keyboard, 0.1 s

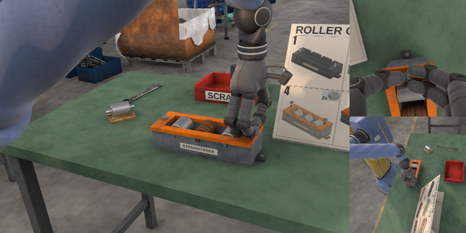R 144 386 720, 0 100 0, -64 0 -77, 3, tips 0 -16 158, 15 8 159, -15 11 159. Base. Camera 1306, -4 42 91, 100 8 0

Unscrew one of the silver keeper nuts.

> a1 w1 q11 x3
